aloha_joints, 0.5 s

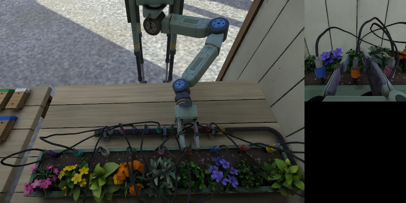R joints -64 99 102 106 10 -42 69, 946 105 176, 100 0 0, 0 -100 0, 36. Torso joints 594. Base. Camera 1123 -18 716, -56 -1 -83, 1 100 -2
[-1.119, 1.736, 1.787, 1.858, 0.177, -0.741, 1.198, 0.30, 0.594, 0.000, 0.000, 0.000]

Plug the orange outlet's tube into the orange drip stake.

[-1.187, 1.776, 1.766, 1.966, 0.146, -0.775, 1.205, 0.30, 0.594, 0.000, 0.000, 0.000]
